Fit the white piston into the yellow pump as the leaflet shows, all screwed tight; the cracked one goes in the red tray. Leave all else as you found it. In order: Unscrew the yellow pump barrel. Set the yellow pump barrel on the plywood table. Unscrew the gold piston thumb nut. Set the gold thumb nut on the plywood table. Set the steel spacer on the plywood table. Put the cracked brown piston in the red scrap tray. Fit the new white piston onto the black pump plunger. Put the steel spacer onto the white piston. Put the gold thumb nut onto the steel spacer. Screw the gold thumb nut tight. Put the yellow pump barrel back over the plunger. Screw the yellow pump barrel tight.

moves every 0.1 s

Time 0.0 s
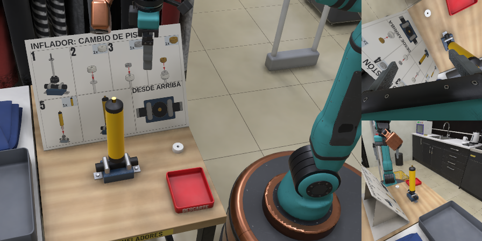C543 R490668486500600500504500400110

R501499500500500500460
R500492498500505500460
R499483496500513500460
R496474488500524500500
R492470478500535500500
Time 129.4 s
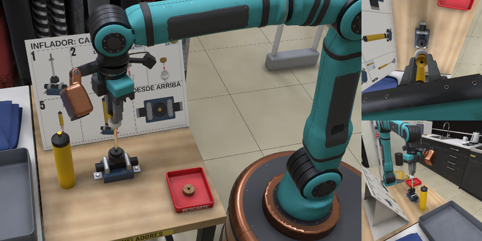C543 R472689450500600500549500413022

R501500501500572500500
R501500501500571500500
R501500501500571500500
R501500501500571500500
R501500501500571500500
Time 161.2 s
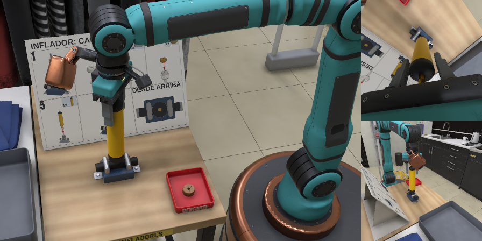C543 R472689450500600500477500403052

R501499501500424500500
R501499500500424500500
R501499501500424500500
R501498501499425500500
R501498501500425500500
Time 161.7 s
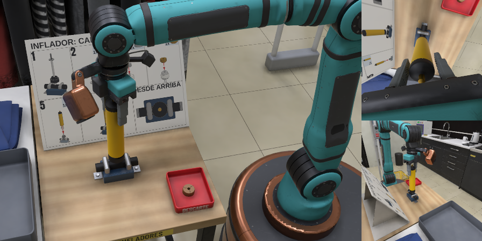C543 R472689450500600500572500431052

R501498500500425500500
R501499500500424500500
R501499500500424500500
R501499501500424500500
R501498501500425500500
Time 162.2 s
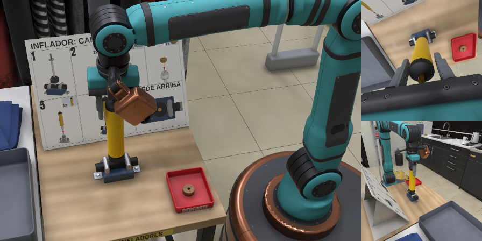C543 R472689450499600500596501528052

R501498501500426500500
R501499500500432500500
R501499500501442500500
R501499500501461500500
hold
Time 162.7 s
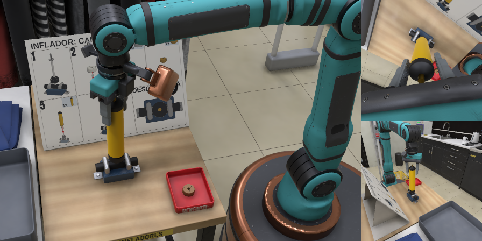C543 R472689450499600500546500589052

hold
hold
hold
R501499501500500500460
R501499501500500500460
R501499501500500500460
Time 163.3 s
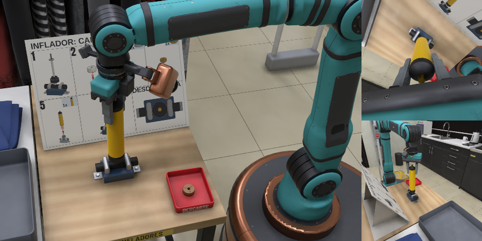C543 R472689450500600500543500590041

R501499501500500500490
R501499501500505500490
R501499501500525500490
R501499501500547500500
R501499501500564500500
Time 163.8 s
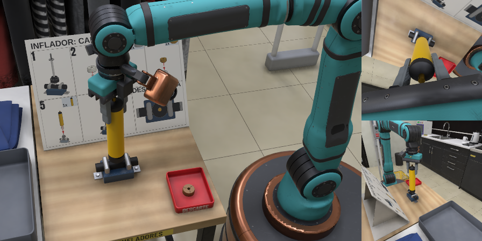C543 R472689450500600500567500574041

R501499501499571500500
R501499501499573500500
R501499501499573500500
R501499501499574500500
R501499501499574500500
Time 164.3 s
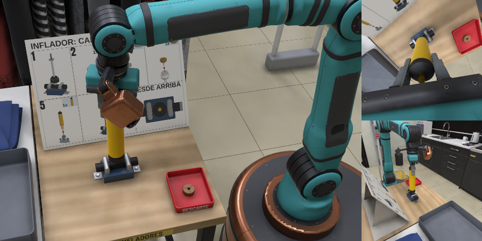C543 R472689450500600501599500483041

R501499501499574500500
R501499501499574500500
R501499501499574500500
R501499501499574500500
R501499501499574500500
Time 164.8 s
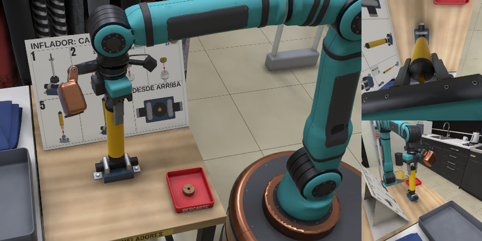C543 R472689450500600500537500407041

R501499501499574500500
R501499501500574501500
R501499500500573501500
R501499500500573501500
R501499501500574500500
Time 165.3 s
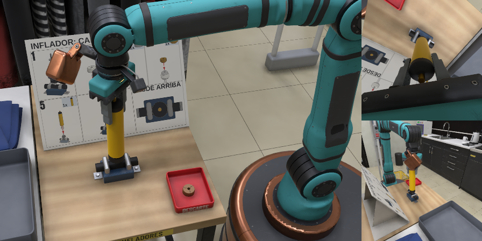C543 R472689450500600500441500419041

R501499501500574500500
R501499501500574500500
R501499501500574500500
R501499501500574500500
R501499501500574500500
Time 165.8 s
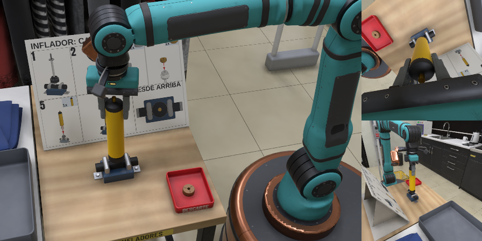C543 R472690450500600500400500508041

R501499500500568500500
R501499500500549500500
hold
R501499501500510500500
hold
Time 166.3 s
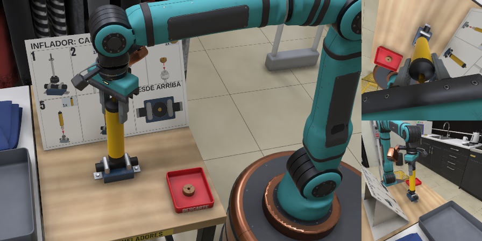C543 R472690450500600500418500558041

hold
R501499501500500500511
hold
hold
R501498500500486500500
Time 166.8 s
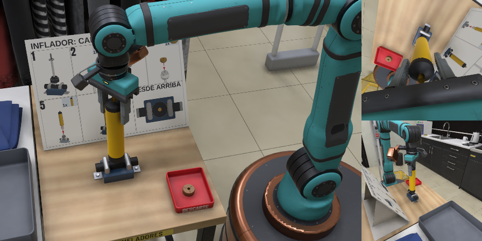C543 R472690451500600500418500558052

R501498500500463500500
R501498500500442500500
R501499500500430501500
R501499501500426501500
R501499501500425501500
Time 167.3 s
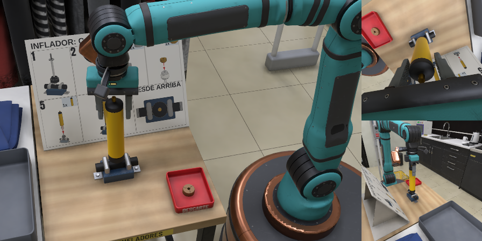C543 R472690450500600500402500481052

R501499501500424501500
R501499500500424501500
R501499500500424500500
R501498500500424500500
R501498501500425500500
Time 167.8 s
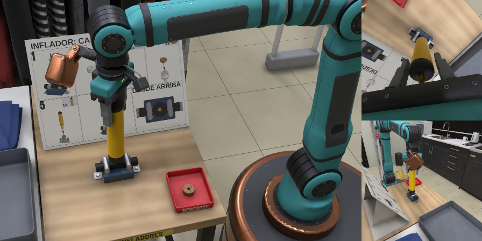C543 R472690450500600500467501406052

R501499501499425500500
R501499501499425501500
R501499501499424500500
R501499501500424500500
R501499500500424500500
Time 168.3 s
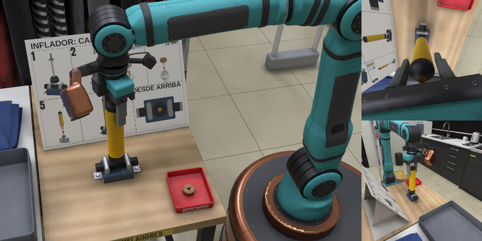C543 R472690451500600500565500424052

R501499500500424500500
R501498500500425500500
R501498501500425500500
R501499501500425500500
R501499501500424500500
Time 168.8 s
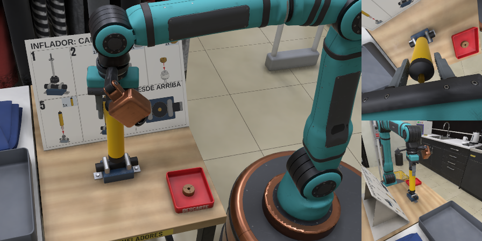C543 R472690450500600500598500517052

R501499501500424500500
R501499500500428500500
R501499500500435500500
R500499500500452500500
R500499501500471500500
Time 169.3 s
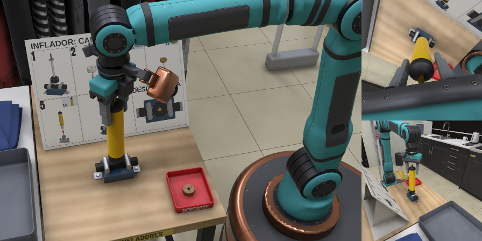C543 R472690450500600499548501587052

hold
hold
hold
R501498500501500500460
R501498500501500500460
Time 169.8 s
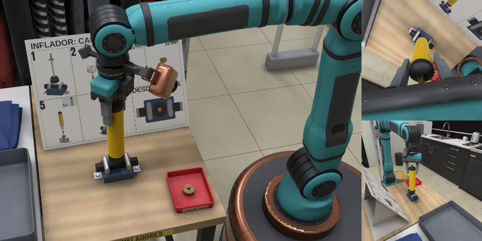C543 R472690450500600500543500590041

R501498500500500500460
R502499500500500500490
R502499500500501500490
R502499500500514500490
R502499501500536500500
R501499501500557500500
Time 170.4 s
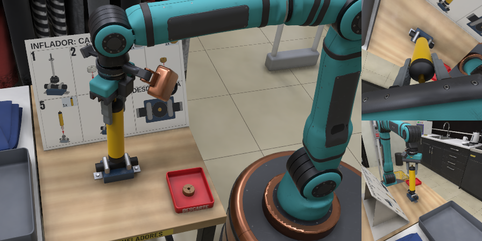C543 R472690450500600500553500585041

R501499501500569500500
R501499500500573500500
R501499500499574500500
R501499500499574500500
R501499500499574500500
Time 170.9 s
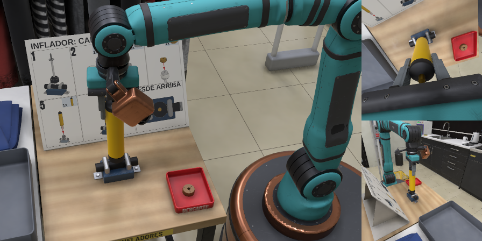C543 R472690451500600500600500503041

R501499500499574500500
R501499500499574500500
R501499500499574500500
R501499500499574500500
R501499500499574500500
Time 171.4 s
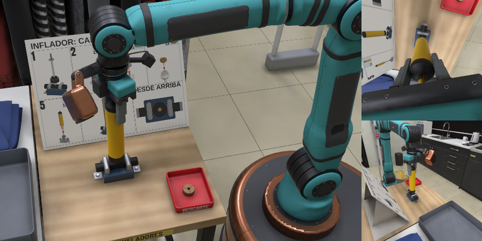C543 R472690451500600500555500417041

R500499500499574500500
R500499500499573500500
R500499500499573500500
R500499500500574501500
R500499501500574501500
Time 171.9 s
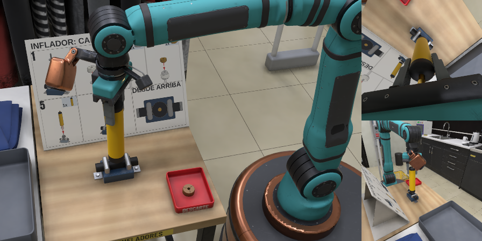C543 R472690450500600500459500409041

R500499501500574501500
R500499501500574501500
R500499501500574500500
R500498501500574500500
R501498501500574500500
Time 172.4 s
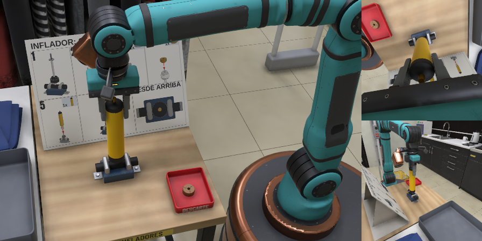C543 R472690450500600500401500488041

R501498501500574500500
R501498501500560500500
R501498501500538500500
hold
hold
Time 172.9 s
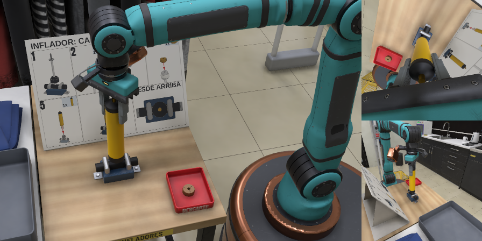C543 R472690450500600500418500557041

hold
hold
R501498501500500500511
hold
hold
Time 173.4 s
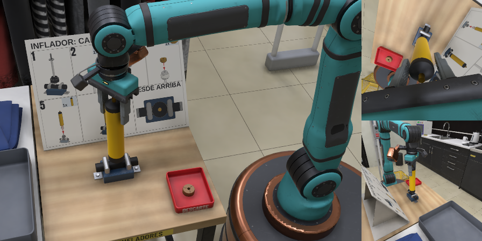C543 R472690450500600500418500558052

hold
R501499501500495500500
R501499501500474500500
R501499501500452501500
R501499500500434501500
R501499500500427501500
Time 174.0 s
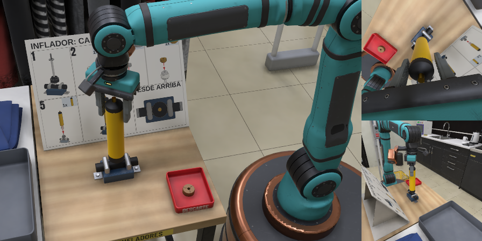C543 R472690450500600500402500522052

R501499500500425500500
R501499501500425500500
R501499501500425500500
R501499501500424501500
R501498500500424501500
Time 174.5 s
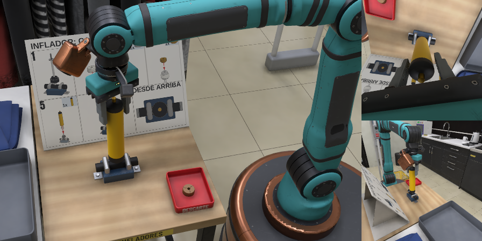C543 R472690450501600500431501427052

R501499500499424501500
R501499501499425500500
R501499501499425500500
R501499501500425500500
R501498500500424501500
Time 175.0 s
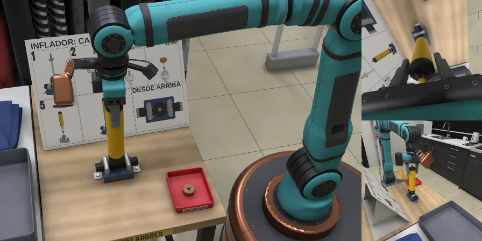C543 R472690450500600500528500404052

R501498500500424500500
R501498501500424500500
R501499501500424500500
R501499501500425500500
R501499501500425500500
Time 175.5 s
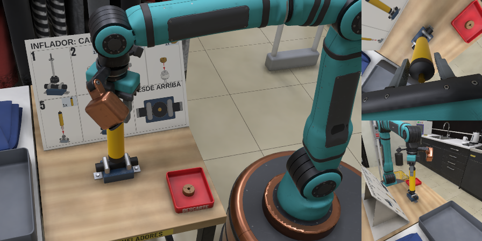C543 R472690450500600500597501476052

R501499500500425500500
R501499500500424500500
R501499500500426499500
R501499501500431499500
R501499501500442500500
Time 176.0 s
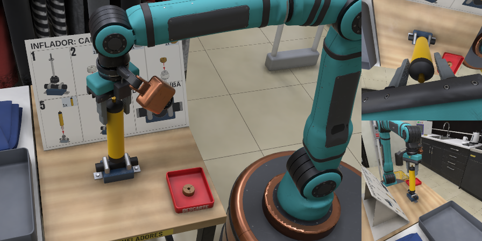C543 R472690450500600500571500571052

R501499501500461500500
hold
hold
hold
hold
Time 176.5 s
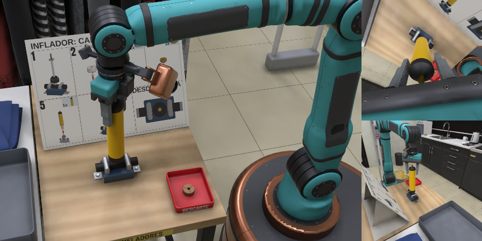C543 R472690451500600500543500590052

R501498500500500500460
R501498500500500500460
R501499500500500500460
R501499501500500500490
R501499501500505500490
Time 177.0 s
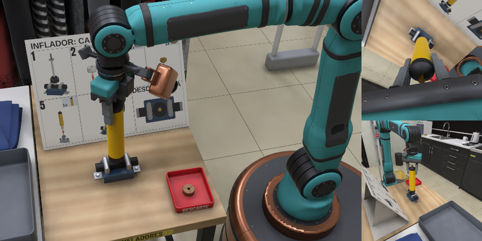C543 R472690450500600500543500590041

R501499501500524500490
R501499501500546500500
R501499501500563500500
R501499501500570500500
R501499501500572500500
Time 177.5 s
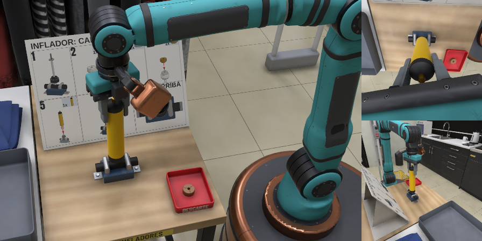C543 R472690450500600500590500544041

R501499501500572500500
R501499501500572500500
R501499501500572500500
R501499501500572500500
R501499500500573500500
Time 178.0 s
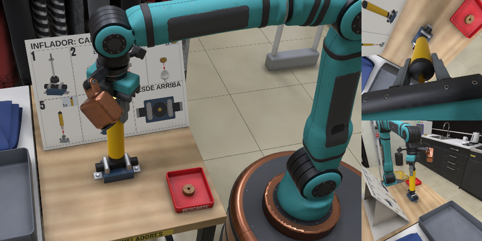C543 R472690450500600500586500449041

R501499500500573500500
R501499500500573500500
R501499501499572500500
R501499501499572500500
R501499501499572500500
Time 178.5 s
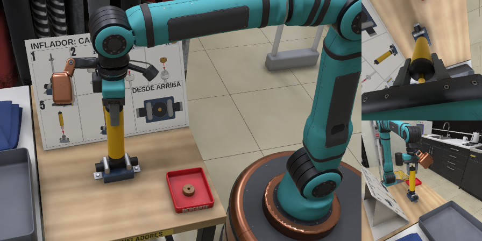C543 R472690450500600500503500400041

R501499501499573500500
R501499500499573500500
R501499500499573500500
R501499500499572500500
R501499501499570500500
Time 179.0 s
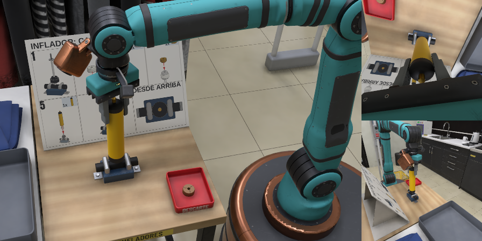C543 R472690450500600500417500444041

R501499501499564500500
R501499501499555500500
R501499501500543500500
R501499501500531500500
R501498501500519500500
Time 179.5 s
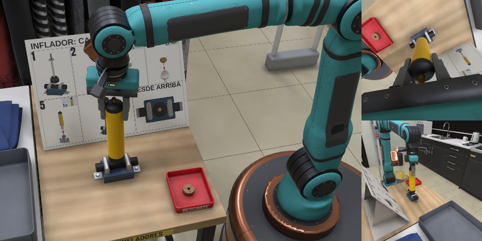C543 R472690450500600500400500504041

hold
hold
R501498501500504500500
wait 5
R501498500
hold
hold
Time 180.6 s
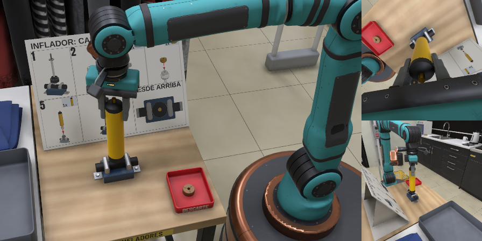C543 R472690450500600500400500509041

R501497500500503500521
hold
hold
R501499501
hold
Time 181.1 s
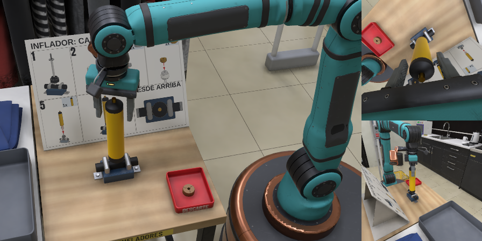C543 R472690450500600500401500511062

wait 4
R501499500
hold
R501500500
hold
hold
hold
R501496500
R501486501
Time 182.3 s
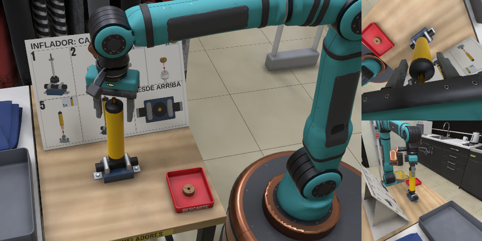C543 R472690450500600500401500511062

R501473501
R501458501
R501448500500498500500
R502442501500488500500
R505441501500476500518
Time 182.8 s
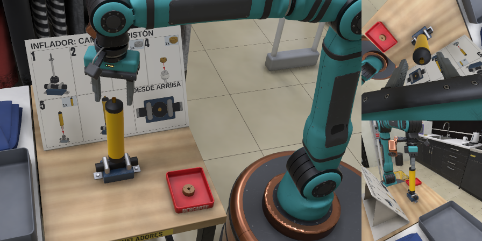C543 R472675450500600500400500509062

R511444503500464500500
R517449505500457500500
R527459508500454500500
R535468510500453500500
R542481511500455500500
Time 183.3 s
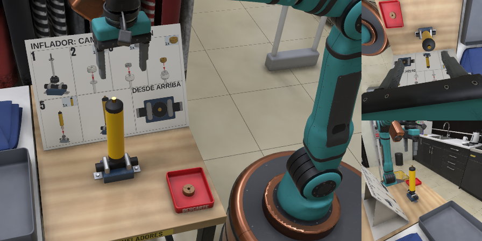C543 R479656452500600500411500455080

R544492512499459500500
R539500511500467500500
R531504509500475500500
R520503505500485500500
hold
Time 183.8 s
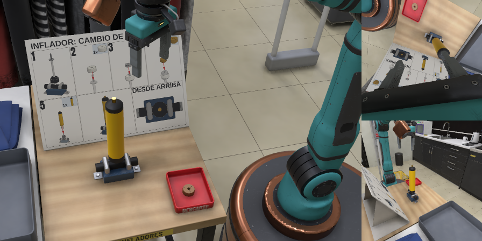C543 R493655456500600500439500421080

hold
hold
R501499501
hold
hold
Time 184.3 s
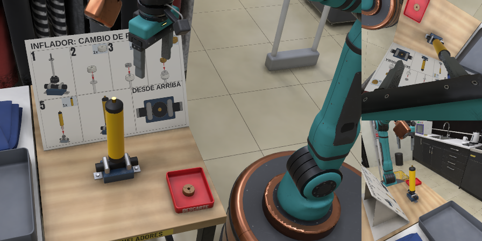C543 R494656456500600500441500419080

hold
hold
hold
hold
hold
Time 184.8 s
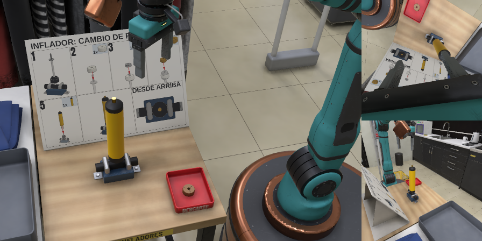C543 R494656456500600500441500419080

done
